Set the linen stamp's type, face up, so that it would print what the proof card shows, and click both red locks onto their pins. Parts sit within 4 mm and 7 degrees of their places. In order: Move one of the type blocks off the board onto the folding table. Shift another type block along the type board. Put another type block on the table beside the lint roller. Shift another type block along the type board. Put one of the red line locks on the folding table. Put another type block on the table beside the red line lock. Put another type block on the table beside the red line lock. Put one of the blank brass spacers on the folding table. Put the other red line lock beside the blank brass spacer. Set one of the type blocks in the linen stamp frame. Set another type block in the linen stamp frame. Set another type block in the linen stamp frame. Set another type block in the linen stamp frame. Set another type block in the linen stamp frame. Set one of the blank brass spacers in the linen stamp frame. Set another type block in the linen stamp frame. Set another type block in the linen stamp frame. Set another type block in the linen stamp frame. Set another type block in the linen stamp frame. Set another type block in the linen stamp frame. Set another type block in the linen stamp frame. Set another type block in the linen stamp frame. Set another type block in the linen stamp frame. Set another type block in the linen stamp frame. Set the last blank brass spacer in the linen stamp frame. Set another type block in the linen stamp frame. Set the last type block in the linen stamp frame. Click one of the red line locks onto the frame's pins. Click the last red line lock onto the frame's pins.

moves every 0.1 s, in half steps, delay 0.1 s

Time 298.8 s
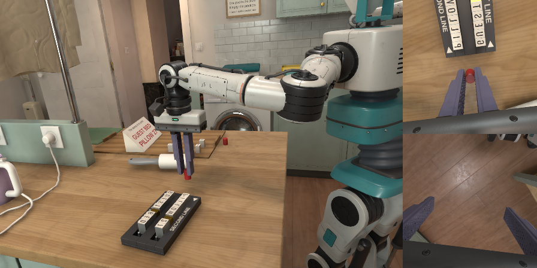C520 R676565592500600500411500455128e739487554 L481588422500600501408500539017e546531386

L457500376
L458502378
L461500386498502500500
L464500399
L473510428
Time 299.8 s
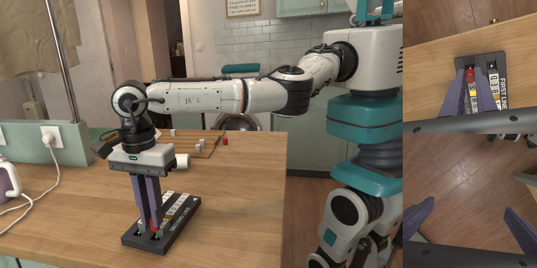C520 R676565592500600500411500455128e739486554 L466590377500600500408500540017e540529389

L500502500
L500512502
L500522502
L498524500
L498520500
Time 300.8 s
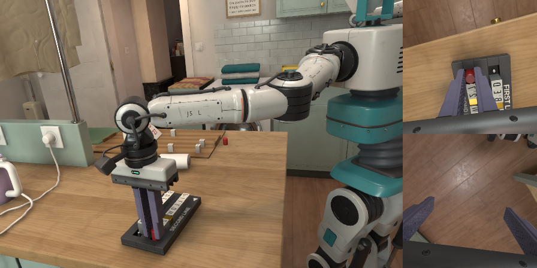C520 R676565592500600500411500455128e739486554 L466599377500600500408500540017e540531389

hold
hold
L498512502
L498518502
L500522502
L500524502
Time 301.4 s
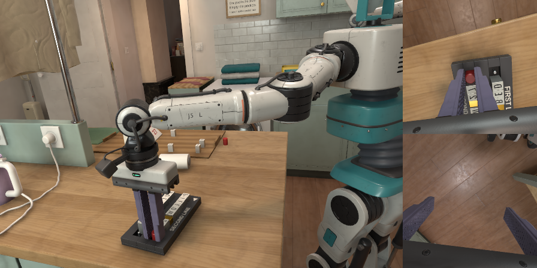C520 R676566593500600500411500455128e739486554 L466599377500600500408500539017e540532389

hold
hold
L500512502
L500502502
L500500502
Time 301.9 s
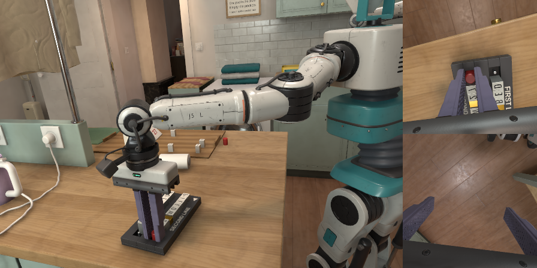C520 R676566593500600500411500455128e739486554 L466600377500600500408500539017e540532389

L500500502500500500500
hold
hold
L498500502500500500513
hold
hold
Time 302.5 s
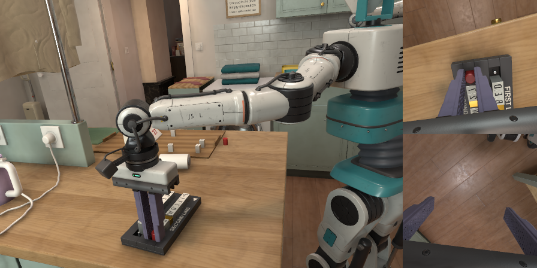C520 R676565592500600500411500455128e739486554 L466600377500600500408500539017e541532389

L500500502
hold
hold
hold
hold
L500478500
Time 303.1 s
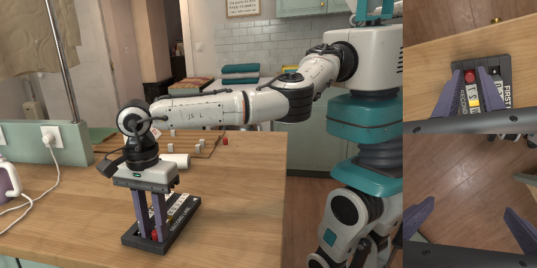C520 R676565592500600500411500455128e739486554 L466600377500600500408500539030e541532389

L503460503
L510464520
L520480539
L536490566
L548498592
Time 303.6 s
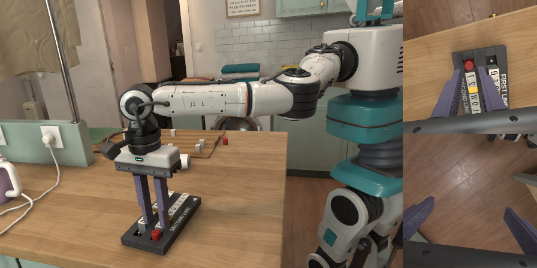C520 R676565592500600500411500455128e739486554 L469593381499600500408499539030e544530387

L555500607
L559500614502500498500e530512487
L560502618e515514495
L556502621e506514499
L554500619
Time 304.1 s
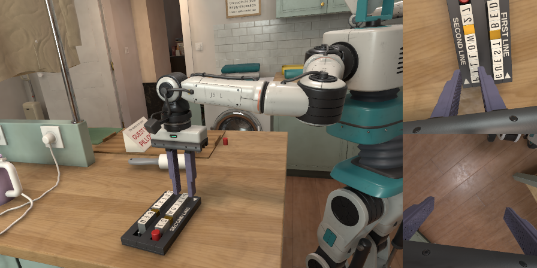C520 R676565592500600500411500455128e739486554 L483592410499600499408500540030e553532382

L552500620
L548500623
L545502623e447502528
L543502624e436504536
L539500627e426498546
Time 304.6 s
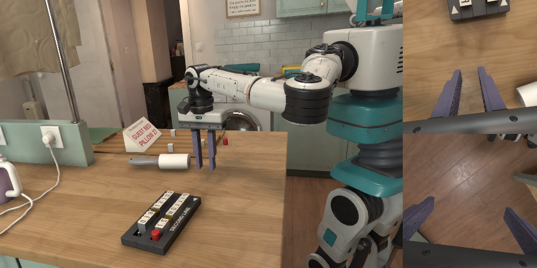C520 R676565592500600500411500455128e739486554 L497592442499600499408500539030e546533386

L537500627e418486556
L533500626e414484569
L531500626
L529498627
L527500625
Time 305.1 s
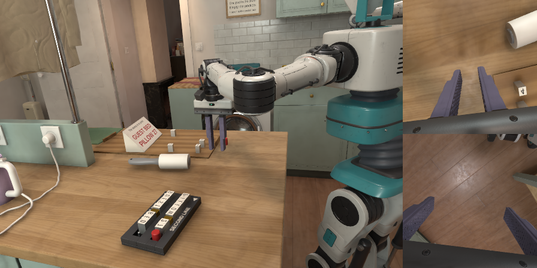C520 R676565592500600500411500455128e739486554 L507592477500600500408500540030e523529404

L525498626
L523498618
L520498606e467482603
L512496577e481480576
L506496546e491488543
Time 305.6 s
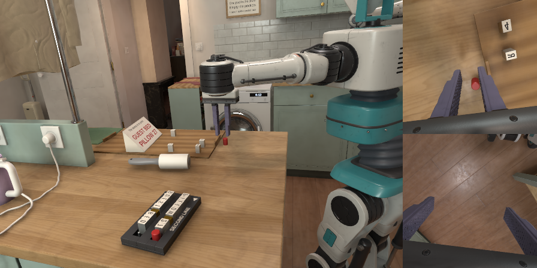C520 R676565593500600500411500455128e739486554 L514592510500600499408501539030e507524435

L504500520
hold
L500500500
hold
L500502500
L502514500
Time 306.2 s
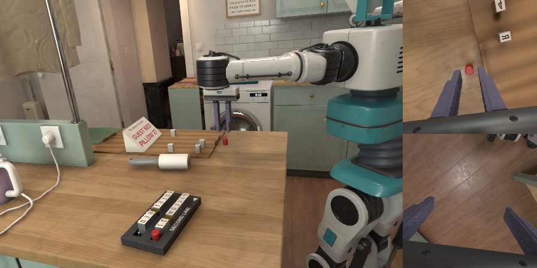C520 R676565592500600500411500455128e739486554 L515591516500600500408500539030e506523441

L504528499
L502540500
L500542500
L500530500
L500516500
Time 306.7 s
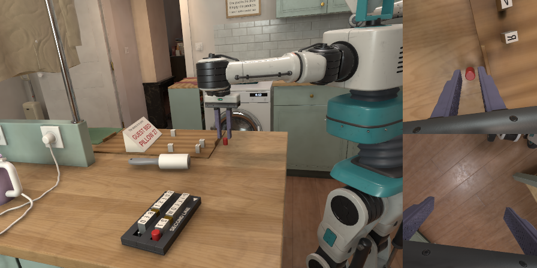C520 R676565592500600500411500455128e739486554 L516599516500600500408500539030e506524442

hold
hold
L500500500500500500470
hold
hold
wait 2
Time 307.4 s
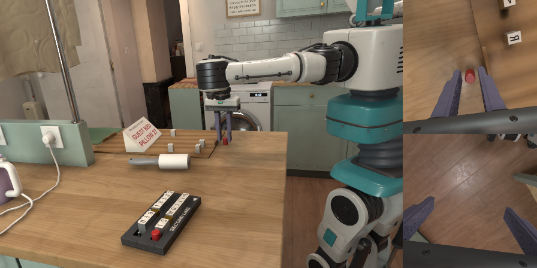C520 R676565592500600500411500455128e739486554 L516601516500600500408500539024e506525442

hold
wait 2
L500478500
L500456498
L493438485
L484436464
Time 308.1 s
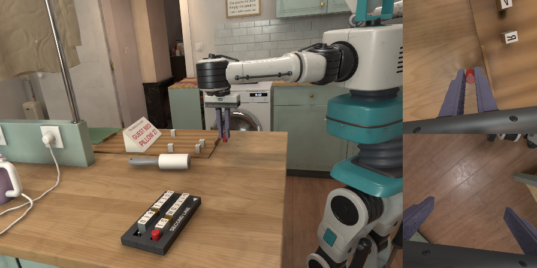C520 R676565592500600500411500455128e739486554 L516597516500600500408500539017e506524441

L472458436
L461484410
L452486391
L448476382
L448478380e555524411
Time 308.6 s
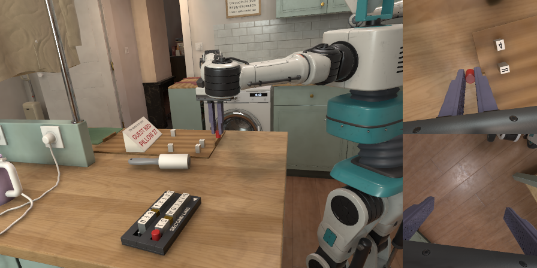C520 R676565592500600500411500455128e739486554 L507586496500600501408500539017e512526421

L446488381e558528416
L446496381e560526426
L448500380
L446502381e554500448
L446502381e550478455
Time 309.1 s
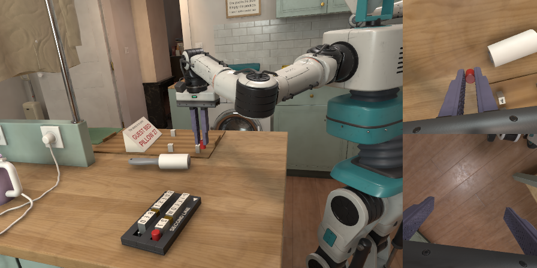C520 R676565592500600500411500455128e739486554 L493583463500600501408500539017e528532399

L446502381e545474462
L446504381e539492471
L446514381
L446526381
L446522381
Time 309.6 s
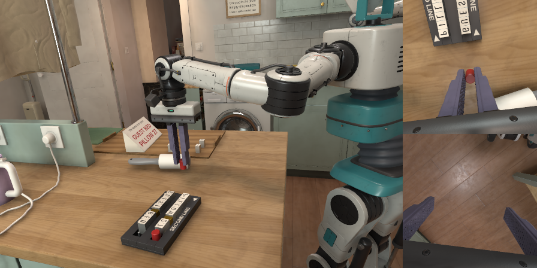C520 R676565592500600500411500455128e739486554 L478585430501600501408500539017e540529389

L446510381
L444504381e488498509
L446502383e473500518
L451500392
L453502406
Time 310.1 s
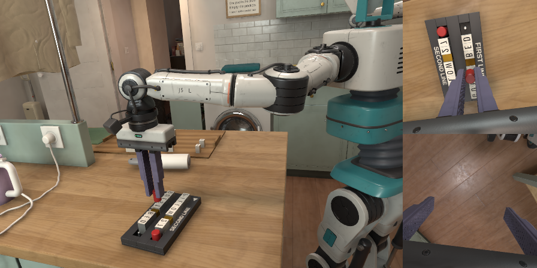C520 R676566592500600500411500455128e739487554 L463588397501600501408500539017e537528391

L466512434
L480518461
L488514484
hold
hold
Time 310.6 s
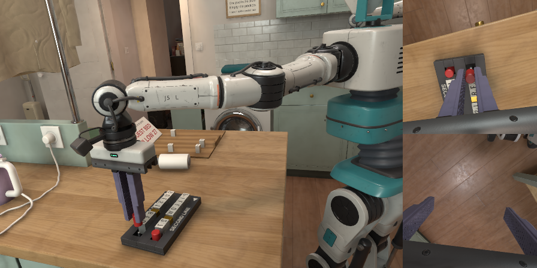C520 R676565592500600500411500455128e739486554 L456591381500600500408500539017e529527398

hold
L500512500
L500524500
L498524500
L498518500
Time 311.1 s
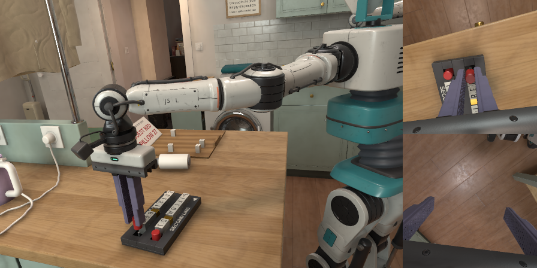C520 R676565592500600500411500455128e739486554 L456593381500600500408500539017e529528398

L500516500
L500518500
L500520500
L500518500
L500510500
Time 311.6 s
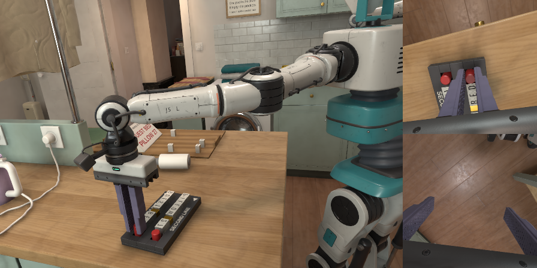C520 R676565592500600500411500455128e739486554 L456598381500600500408500539017e529530398

hold
hold
hold
L500512500
L500522500
